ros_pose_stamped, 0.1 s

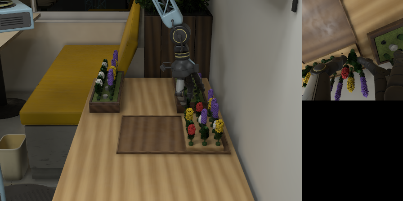R 703 -396 101, 7 -11 -99, 83 55 0, 29, tips 0 -28 175, 30 118 163, 0 24 177, -30 116 164. Base. Camera -223 -1707 780, 46 80 -39, 87 -50 0
pose: {position: {x: 0.7030, y: -0.3956, z: 0.1014}, orientation: {x: 0.472, y: 0.879, z: -0.032, w: 0.057}}
gripper: {position: 0.0287}
thumb: {thumb_x: 0.0000, thumb_y: -0.0282, thumb_z: 0.1754}
index: {index_x: 0.0303, index_y: 0.1179, index_z: 0.1626}
middle: {middle_x: 0.0000, middle_y: 0.0238, middle_z: 0.1774}
ring: {ring_x: -0.0303, ring_y: 0.1165, ring_z: 0.1641}
base: {forward: 0.0000, left: 0.0000, turn_left: 0.000}

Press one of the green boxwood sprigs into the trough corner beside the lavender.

pose: {position: {x: 0.7031, y: -0.3947, z: 0.1451}, orientation: {x: 0.472, y: 0.879, z: -0.032, w: 0.057}}
gripper: {position: 0.0123}
thumb: {thumb_x: 0.0000, thumb_y: -0.0187, thumb_z: 0.1726}
index: {index_x: 0.0303, index_y: 0.1099, index_z: 0.1686}
middle: {middle_x: 0.0000, middle_y: 0.0103, middle_z: 0.1727}
ring: {ring_x: -0.0303, ring_y: 0.1094, ring_z: 0.1691}
base: {forward: 0.0002, left: 0.0000, turn_left: 0.000}
